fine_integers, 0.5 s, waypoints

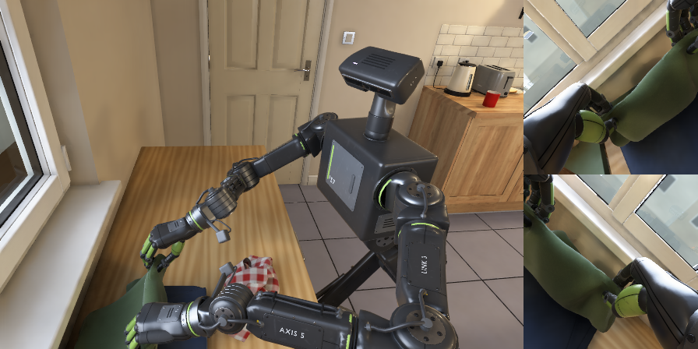R 611 49 946, 36 4 -93, 93 11 36, 0, tips 21 47 121, 15 65 126, 4 59 124, -13 56 121, -28 58 109. L 636 242 947, 33 -14 -93, -86 36 -36, 1, tips 18 -47 121, 19 -64 126, 3 -62 125, -12 -57 122, -27 -57 109. Base. Camera 576 680 1574, -28 -81 -51, -95 30 5
61099,4930,94589,19060,21415,3966,0,2061,4724,12057,1533,6452,12569,374,5928,12407,-1295,5595,12115,-2797,5755,10893,63584,24203,94658,-16133,24137,-4496,104,1765,-4689,12079,1935,-6398,12615,324,-6188,12526,-1237,-5729,12243,-2718,-5700,10908,0,0,0

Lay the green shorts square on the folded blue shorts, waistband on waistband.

57971,5409,91452,19267,21500,3708,0,2080,7449,10362,1974,3880,11606,410,5115,12027,-1296,5588,12117,-2791,5751,10894,60403,24626,91602,-16215,24277,-4206,0,2044,-7475,10427,1977,-3703,11492,406,-5138,12080,-1213,-5550,12181,-2701,-5793,10911,-15,-32,-3
